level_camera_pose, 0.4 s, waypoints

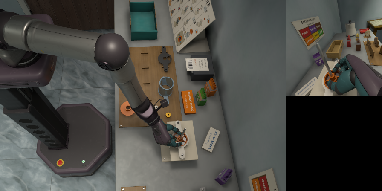R 168 1025 297, 76 65 2, 3 -1 -100, 15, tips 15 26 124, 15 68 125, 7 44 70, -10 41 63, -21 39 57. Base. Camera 1163, 1 90 44, 100 -1 0
R542756324576565502503499400015t500500500i500500500m500500500r500500500l500500500 B500500500

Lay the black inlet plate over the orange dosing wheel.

R541756325576565502503499400015i500501500m499500503r500500503l500500502
